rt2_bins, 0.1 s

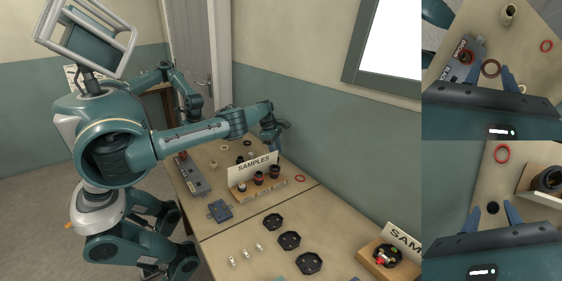R 642 -132 63, 18 -30 -94, -87 -50 -1, 52. L 338 115 101, -10 24 -96, 91 41 1, 43. Base. Camera 103 -684 598, 33 79 -53, 90 -43 -8

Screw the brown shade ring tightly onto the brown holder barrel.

0 128 128 128 128 128 128 135 116 125 128 128 129 139 174 128 128 128
